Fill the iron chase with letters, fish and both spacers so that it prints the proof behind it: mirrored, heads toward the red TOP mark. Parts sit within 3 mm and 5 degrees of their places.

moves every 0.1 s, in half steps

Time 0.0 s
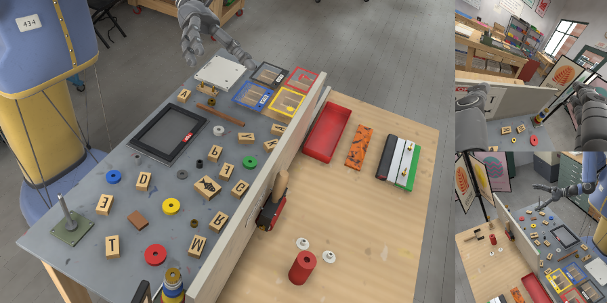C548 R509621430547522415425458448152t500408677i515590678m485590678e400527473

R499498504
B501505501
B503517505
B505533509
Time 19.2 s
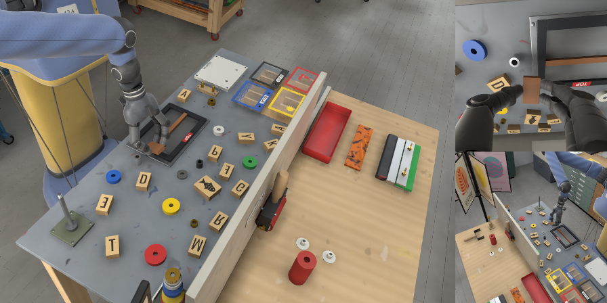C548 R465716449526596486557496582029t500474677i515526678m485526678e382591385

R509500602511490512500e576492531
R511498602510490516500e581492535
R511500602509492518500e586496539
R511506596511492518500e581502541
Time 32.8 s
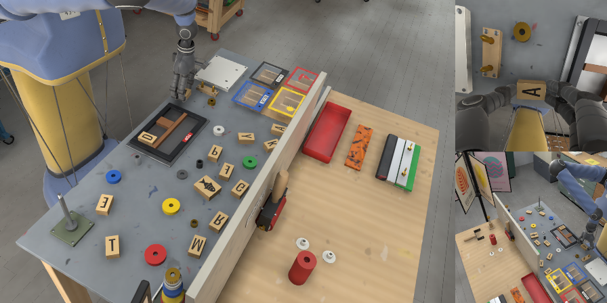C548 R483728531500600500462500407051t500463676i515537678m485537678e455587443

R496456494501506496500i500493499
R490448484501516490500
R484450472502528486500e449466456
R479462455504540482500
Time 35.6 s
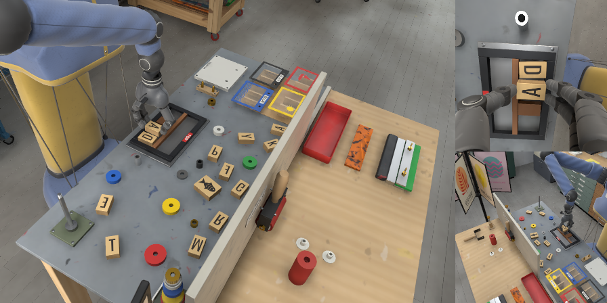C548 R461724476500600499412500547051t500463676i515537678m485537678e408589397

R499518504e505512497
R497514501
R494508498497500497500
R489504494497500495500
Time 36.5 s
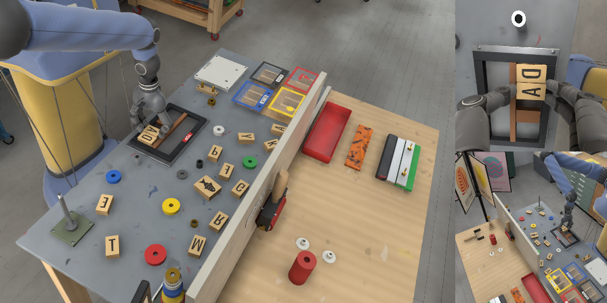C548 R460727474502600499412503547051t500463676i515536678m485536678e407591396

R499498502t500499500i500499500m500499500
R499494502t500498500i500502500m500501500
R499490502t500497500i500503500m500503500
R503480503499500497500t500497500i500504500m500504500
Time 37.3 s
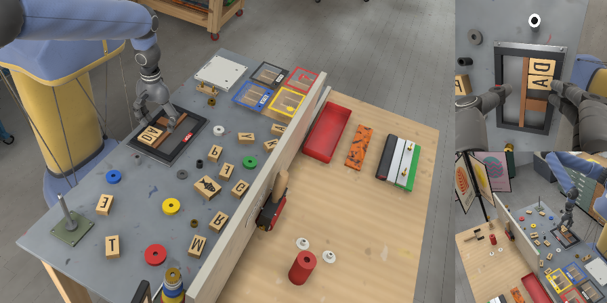C548 R466718474511599496410512543073t500451676i515547678m485547678e405586397

R571478507492486479500i500502500e515488513
R584484509492484479500e520500511
R590488508492482479500e524508510
R592490509492482480500e527512509
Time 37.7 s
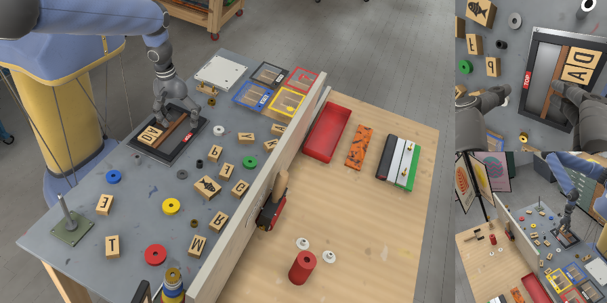C548 R486715475527596493409528530075t500450676i515548678m485548678e411584401

R592492509492482485500e528512509
R592496507495482490500e531514514
R592498507495482496500
R592498507497482503500
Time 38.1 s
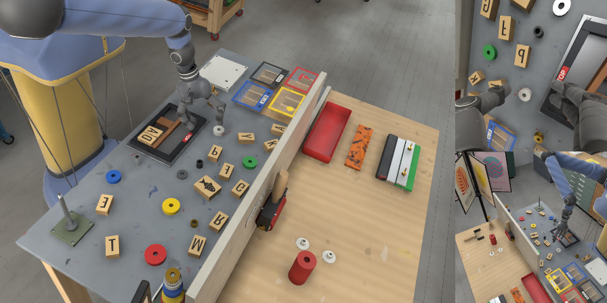C548 R506715477531595493407532516075t500450676i515548678m485548678e419586406

R594500508498482508500
R597504507499482515500e558514540
R596506508500482519500e567512552
R590510507501484521500e573516560
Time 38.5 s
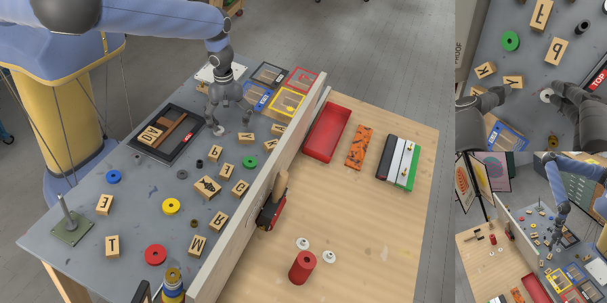C548 R527716478519598497402519503075t500450676i515548678m485548678e433588415

R580516505501484523500
R566522505503488524500
R549524505502492520500
R528522503500494513500
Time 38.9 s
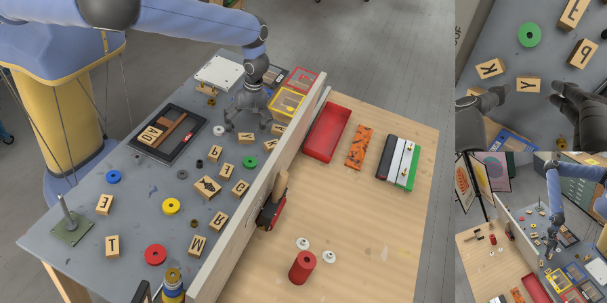C548 R540722478502600500400502494075t500450676i515548678m485548678e448593429

R513516504500496506500
R505506504
R501500503
R499498502
hold
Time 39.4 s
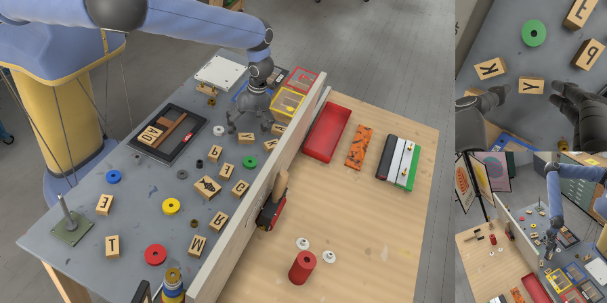C548 R541724478500600500400500493075t500450676i515548678m485548678e451595432

hold
hold
R497498501
hold
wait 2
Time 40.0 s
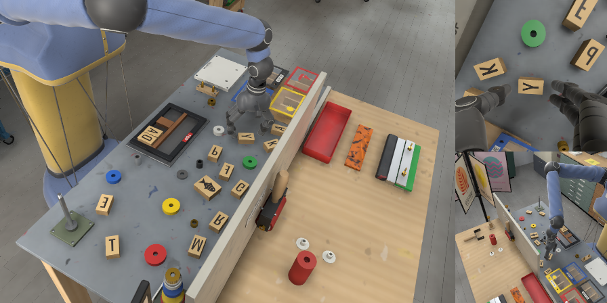C548 R541724478500600500400500493075t500450676i515548678m485548678e451595432

R499510504t500505500i500495500m500495500
R498520506
R499522504t500505500i500495500
R499520502t500505500i500495500m500495500
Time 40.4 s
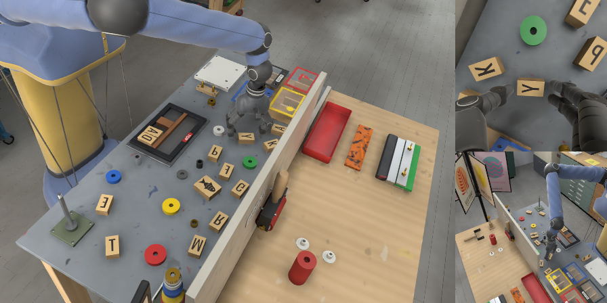C548 R541727478500600500400500493067t500455676i515544678m485544678e452597432

R499514504t500505500i500495500m500495500
R499508504t500505500i500495500m500495500
Rt500505500i500495500m500495500
Rt500505500i500495500m500495500
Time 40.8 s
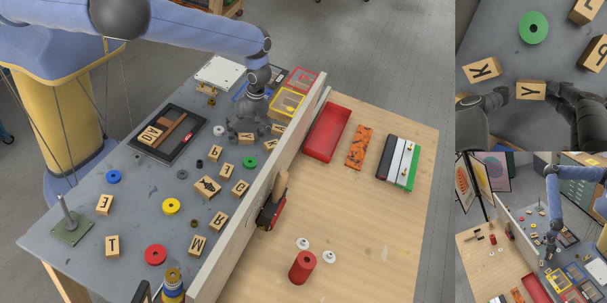C548 R541730478500600500400500493056t500460676i515539678m485539678e453599432

Rt500505500i500495500m500495500
Rt500501500i500499500m500500501
Rt500504499i500498499m500498499
R499496502t500507498i500495499m500495499
R499492502t500509498i500493499m500493499
R499482502m500494499
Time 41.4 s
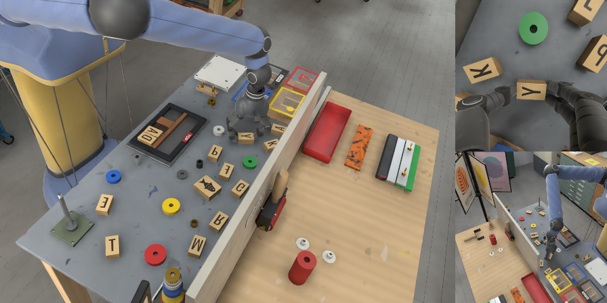C548 R541729478500600500400500493052t500463676i515537678m485537678e452599431

R495468503501502498500t500509499i500492499m500493499
R488456504499504496500
R471448505497506489500
R454448506497508482500t500509498e445464455
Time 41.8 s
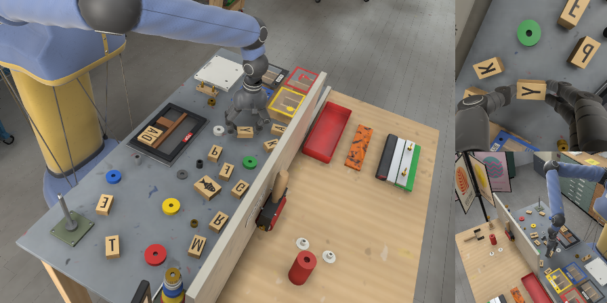C548 R538721479505600499400505496052t500463677i515536678m485537678e447593428

R433460505499512479500e435470443
R418474507499516477500
R407486507501518479500
R399494507501520484500
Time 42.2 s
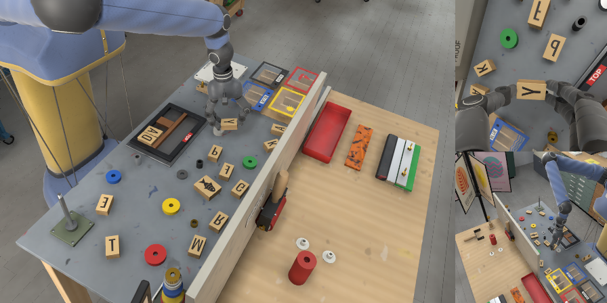C548 R521715479522597496403522507051t500463677i515537678m485537678e431588414

R398498509501520490500e445496455
R398498509504520495500e452494465
R398498509506522502500e457494471
R399498507506520508500
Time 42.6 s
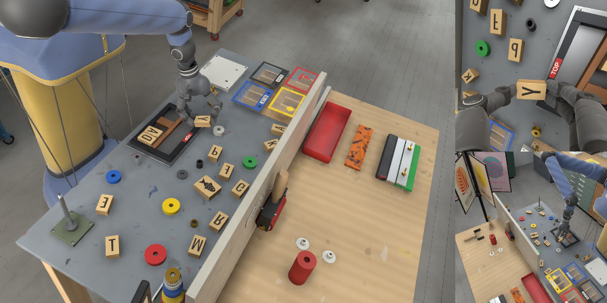C548 R498715481527596495407528524051t500463677i515537678m485537678e420586406

R401500507508520515500
R403500506508520521500
R410504506507520523500e477498486
R418510507505518523500e484500491
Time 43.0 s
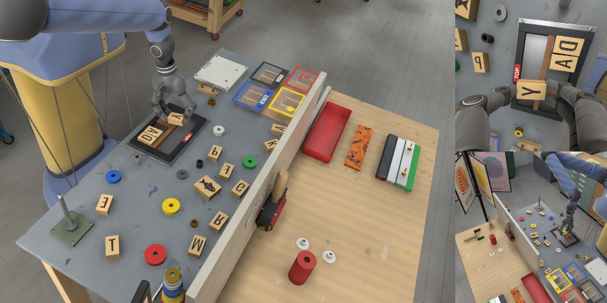C548 R477716482515599497409515539051t500463677i515537678m485537678e413585402

R433516505505514523500e492510491
R453520503504510520500
R470518503501506515500
R484514503501504509500
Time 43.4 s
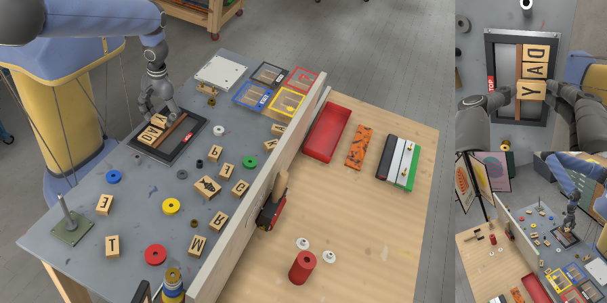C548 R465720482502600499412502547051t500463677i515537678m485537678e413587401

R492508504
hold
hold
hold
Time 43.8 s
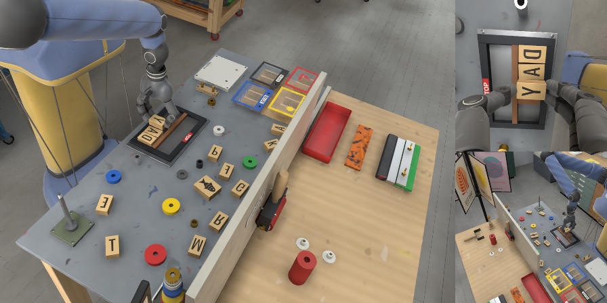C548 R464721482500600500412501548051t500463677i515537678m485537678e413588400

R503502505
R503508505
R501514504
R501518503
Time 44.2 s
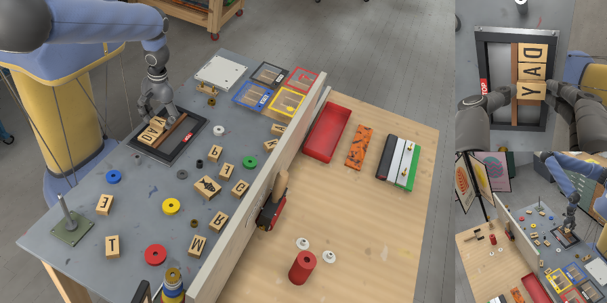C548 R464724483500600500412500547051t500463677i515537678m485537678e415590400

R499516502
R499512502
R496508501499500497500
R494504500497500495500
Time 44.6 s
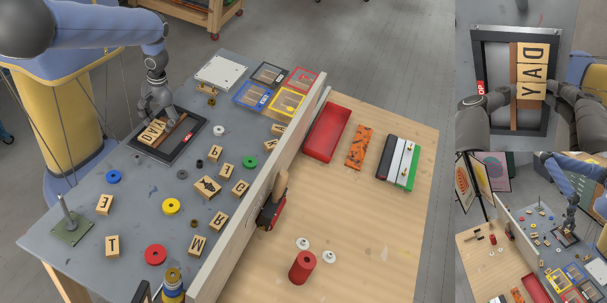C548 R464727482502600499412502547051t500463677i515537678m485537678e416592400

R494502500
hold
hold
Rt500507499i500495499m500495499
R497498501t500502500i500498500m500498500
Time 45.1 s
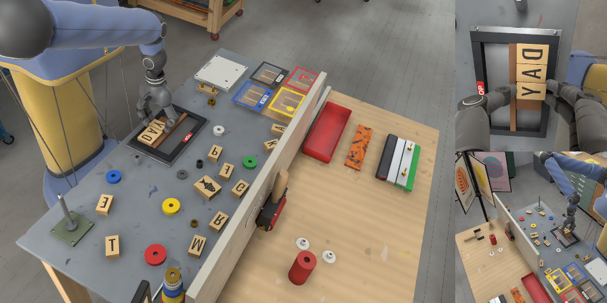C548 R464727482502600499412503548051t500463677i515536678m485537678e415592400

R497496501t500499500i500501500m500501500
R499490502t500498500i500502500m500502500
R501478498500502500500t500497500i500503500m500503500
R502470492499504497500t500496500i500504500m500504500
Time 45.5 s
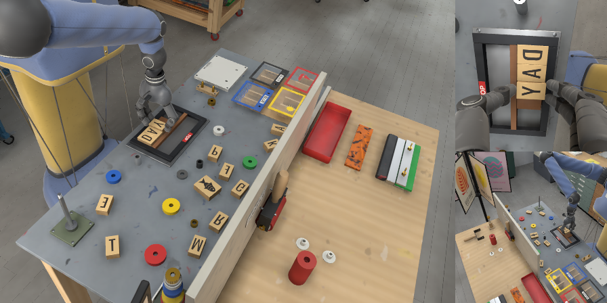C548 R464725481502600499412503548056t500460677i515539678m485539678e414591399

R506466481498508493500t500490500i500510500m500510500e466478489
R513464466497514489500e451478482
R519470447496520486500
R523480430496526486500
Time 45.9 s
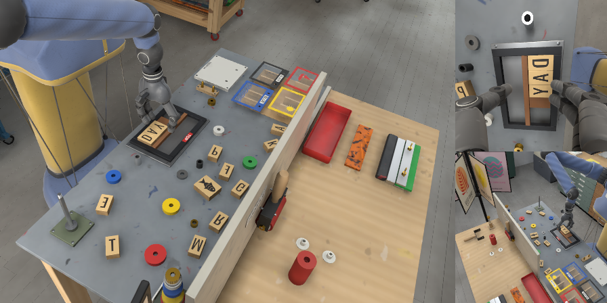C548 R467718473510599496418510556074t500451677i515547678m485548678e405587396

R527486418497530484500
R528488415495532482500e435512466
R529490413494532481500e440510470
R531490413495532482500e444516473
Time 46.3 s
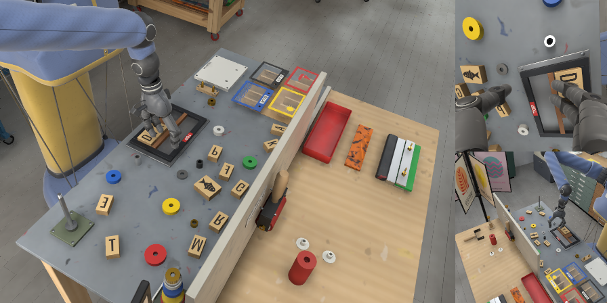C548 R473716454521597490436521574075t500450677i515548678m485548678e391588389

R531492413497534484500e447520474
R531492411499534485500e452520478
R531494411500532487500
R531496411501532490500
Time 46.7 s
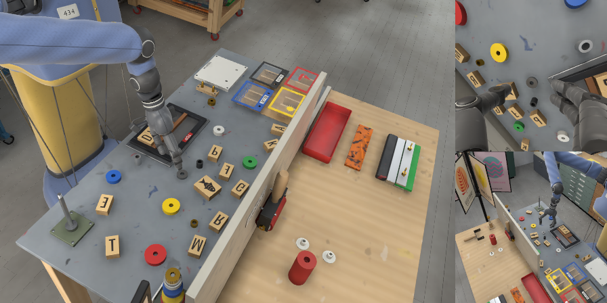C548 R480714433528595484459526587075t500450677i515548678m485548678e380592384

R533498412502532494500
R533498412503532497500
R533500412506532500500e489518490
R533500412510532501500e496514494
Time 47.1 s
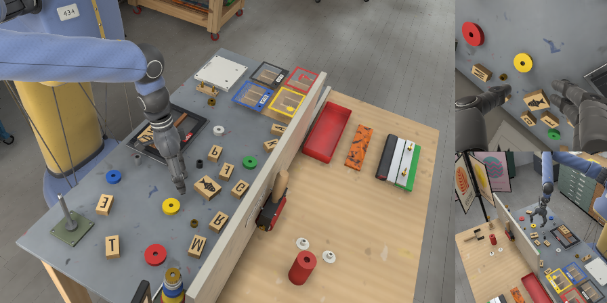C548 R487715413525595482482523596075t500450677i515548678m485548678e376596381

R534502410511532506500e508516496
R532504409512532508500e519516500
R534504410513532511500
R534504410515532511500
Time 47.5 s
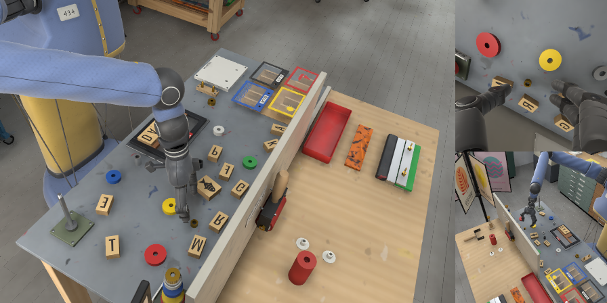C548 R494716392515598488505512599075t500450677i515548678m485548678e381599381

R532508416515530513500
R527514425513528513500
R524516440511522512500
R516520457507516511500
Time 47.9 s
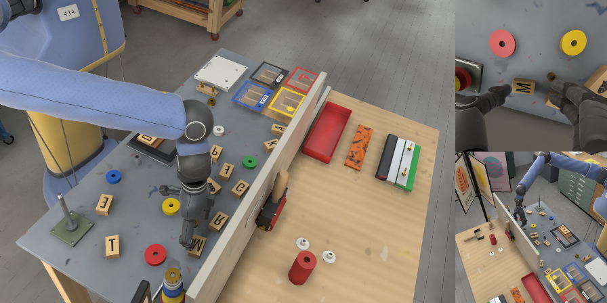C548 R500720375504600498525501597075t500450677i515548678m485548678e392605384

R511518474504510508500e544518512
R506514487501506503500e529514507
R501504496
hold
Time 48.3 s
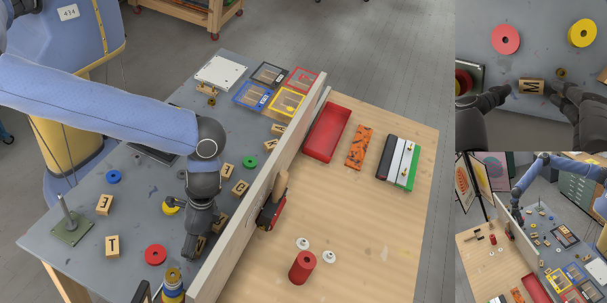C548 R501724371500600500531500595075t500450677i515548678m485548678e397607385

hold
hold
hold
hold
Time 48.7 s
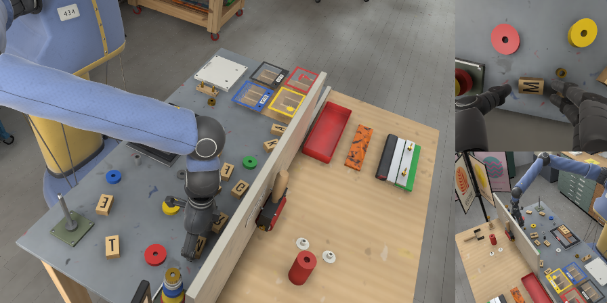C548 R502723371500600500531500595075t500450677i515548678m485548678e397607385

R501508503t500505500i500495500m500495500
R503518503
R501522503t500505500i500495500m500495500
R499520502t500505500i500495500m500495500
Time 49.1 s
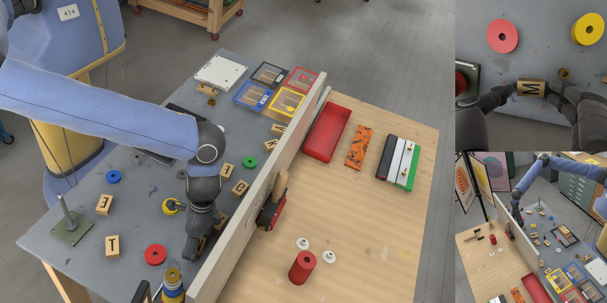C548 R502728371500600500530500595066t500455677i515544678m485544678e398609385

R499512504t500505500i500495500m500495500
R499504504500500500500t500505500i500495500m500495500
Rt500506500i500495500m500495500
Rt500506500i500495500m500495500
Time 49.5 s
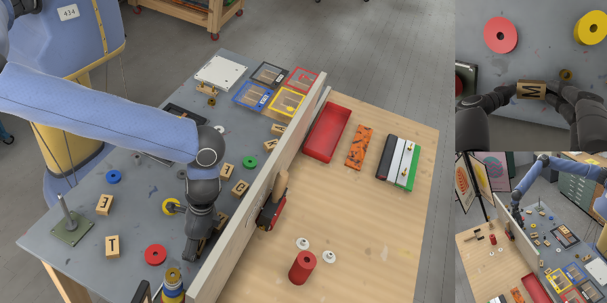C548 R502730371500600500530500595055t500461677i515538678m485538678e398610385

Rt500506500i500495500m500495500
Rt500502499i500499499m500499499
Rt500505498i500496499m500496499
Rt500509498i500494499m500494499
R501490503t500510498i500493499m500493499
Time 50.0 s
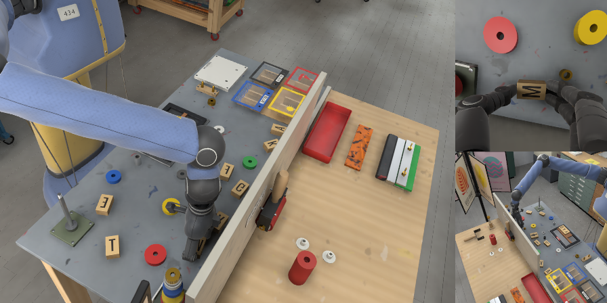C548 R502729371500600500530500595052t500463677i515537678m485537678e398610385

R501482504i500493499m500493499
R498466508i500492499m500492499
R496452513496496499500
R495444528494492494500e479468499
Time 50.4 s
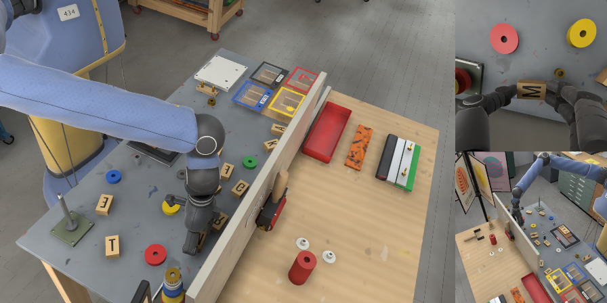C548 R502722373502600498528501596051t500463677i515537678m485537678e397607385

R492448544490486491500
R488460561487480487500
R487474578485474487500
R483486589483470486500
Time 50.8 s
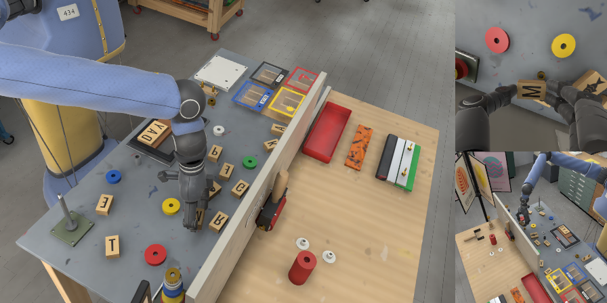C548 R500715386512599489513510599051t500463677i515537678m485537678e387600383

R483492596483468486500e470488494
R484494600485468489500e482486498
R484494600486468491500e493488502
R485496598488468492500e499490504
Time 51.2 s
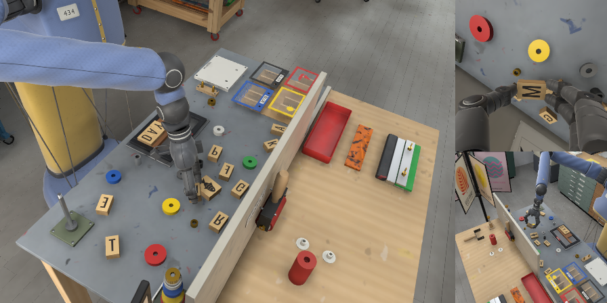C548 R497714408524595481490522597051t500463677i515537678m485537678e383596383

R483498596489468494500e505494504
R483496596491468497500e515494507
R483496596491468501500e522492509
R485496596494468504500e529492514
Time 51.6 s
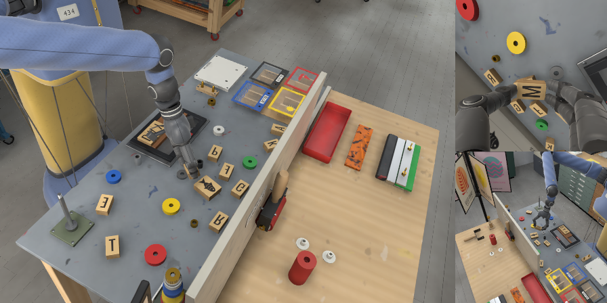C548 R493714428531593480467530589051t500463677i515537678m485537678e387593386

R485498596496468507500e536488518
R486498594499468510500e539486521
R486498594500468513500
R486500594501468515500
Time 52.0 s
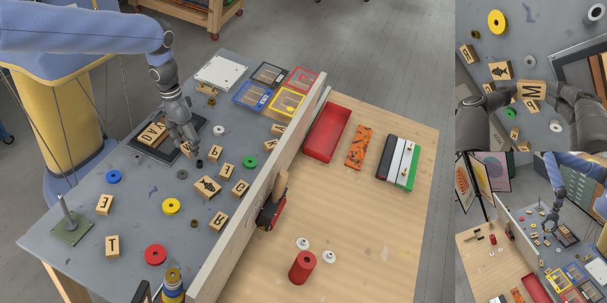C548 R490714449528595485444528578051t500463677i515537678m485537678e397588391

R488500595503468518500
R488500595502468520500e558488536
R488500595502468520500e559488538
R490504589503468518500e556494535
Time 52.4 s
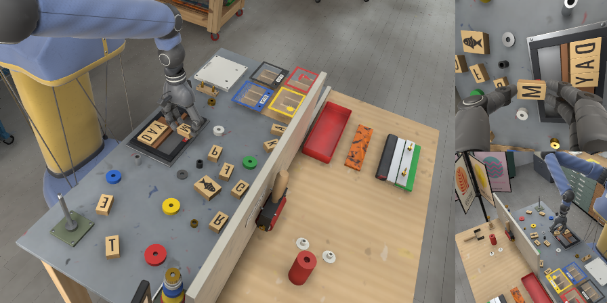C548 R488715470517598492423518561051t500463677i515537678m485537678e411585400

R488508580503472516500e553502532
R491514565503478516500e549510529
R495518549504484514500e539514521
R496516530504490508500
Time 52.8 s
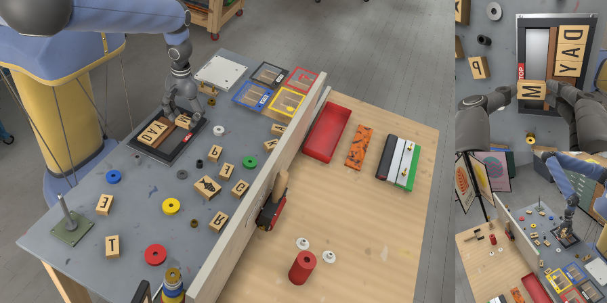C548 R486719483507600496413508549051t500463677i515537678m485537678e422586408

R496514518501494503500
hold
hold
hold
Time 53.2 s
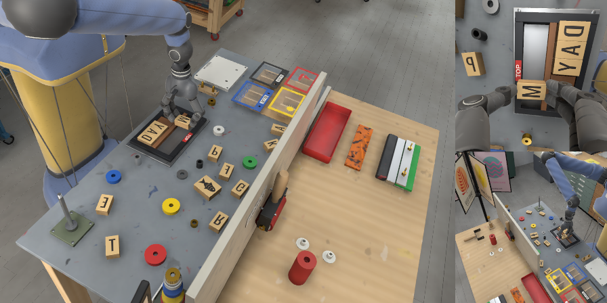C548 R485720484507600496412508547051t500463677i515537678m485537678e424587408

R501502503502500501500
R502508501
R502512501
R499512502
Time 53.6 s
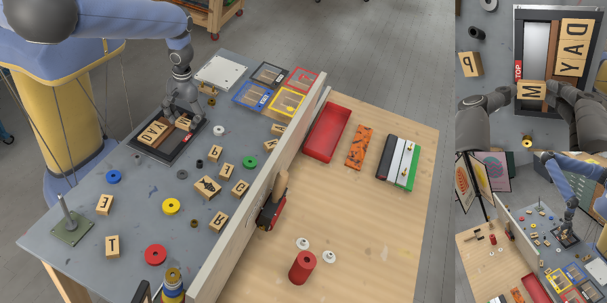C548 R486723484506600497412507547051t500463677i515537678m485537678e424589408

R499512502
R497510503
R494506506
R491502508501500503500
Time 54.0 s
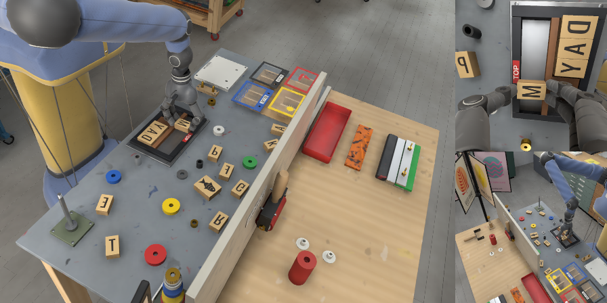C548 R485725484506600497412507547051t500463677i515537678m485537678e425591407

R494500504504500508500
R502502501504500512500
R504506499505500510500
R502508501504500508500
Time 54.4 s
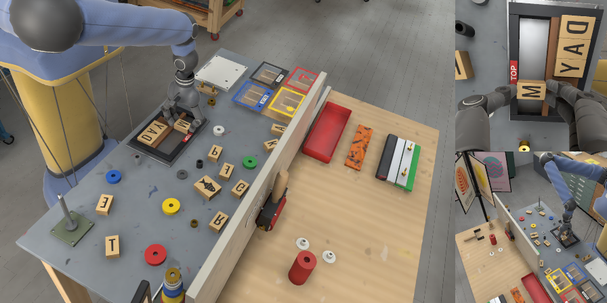C548 R485726484499600501412498547051t500463677i515537678m485537678e426593407

R499504502
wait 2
Rt500505499i500496499m500496499
R499498502t500501500i500500501m500500501
R499494502t500498500i500502500m500502500
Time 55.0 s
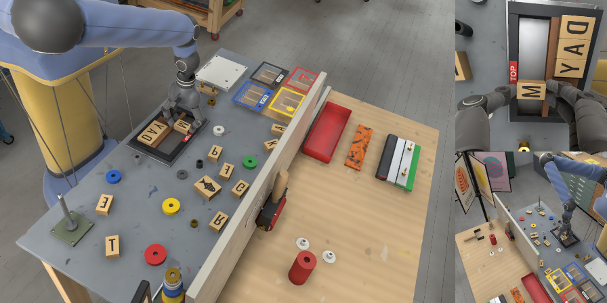C548 R485726484498600501412497547053t500462677i515538679m485538679e426593407

R501488503t500497500i500503500m500503500
R503478503499500497500t500496500i500504500m500504500
R509470505499500496500t500492500i500507500m500507500e491478503
R523464506497500489500t500490500i500509500m500509500
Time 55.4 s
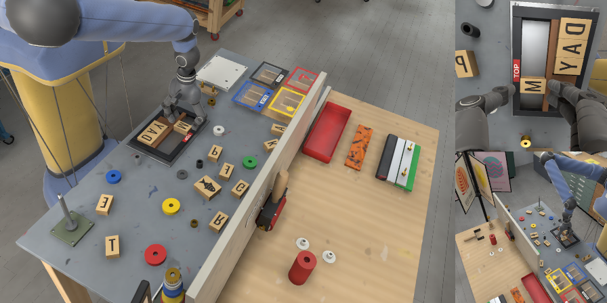C548 R487722484501600501412500547064t500456677i515543679m485543679e425590408

R540462507495498484500
R559466511492496479500
R576474512492496474500
R588482514492496474500
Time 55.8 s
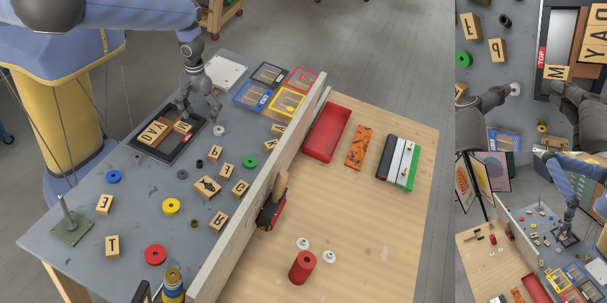C548 R502715486517598496412517544076t500450677i515548679m485548679e427586411

R594488514492496474500e530500525
R597490513493496477500e533502528
R596492515492494480500e537508529
R599496514494496485500e543514535
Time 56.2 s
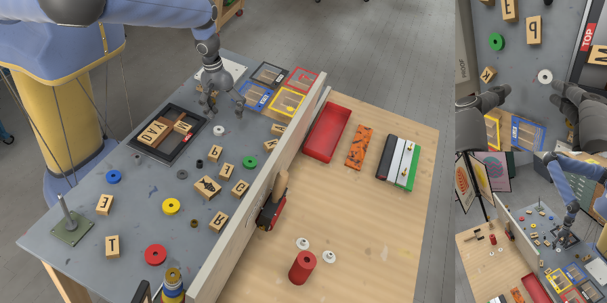C548 R523713488532594491414532540076t500450677i515548679m485548679e435586418

R599500514494496492500
R599502514494496500500
R601504514496496507500
R603506513496496513500
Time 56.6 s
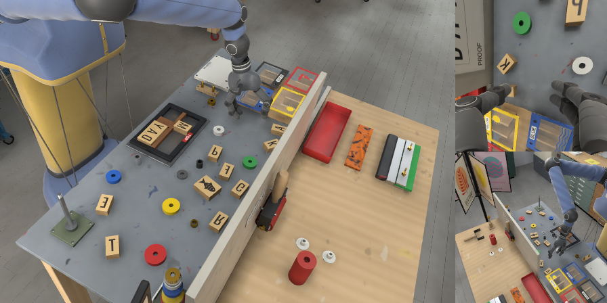C548 R546714490529595489412531536076t500450677i515548679m485548679e447589430

R601506512496494518500e571524586
R597510513497494522500e574528600
R589514512496496524500e577538612
R570522510498498525500e569544609
